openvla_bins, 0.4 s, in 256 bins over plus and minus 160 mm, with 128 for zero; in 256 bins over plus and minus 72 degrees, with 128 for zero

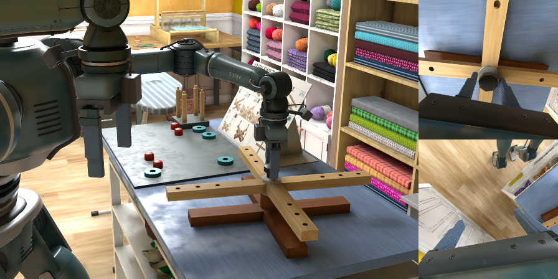R -140 19 785, 0 95 33, 17 -32 93, 110. L 153 72 1344, 0 95 32, 8 32 -94, 46. Base. Camera 634, 0 -95 -33

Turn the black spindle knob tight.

128 128 128 128 128 128 255 128 127 128 128 53 103 107 128 128 128
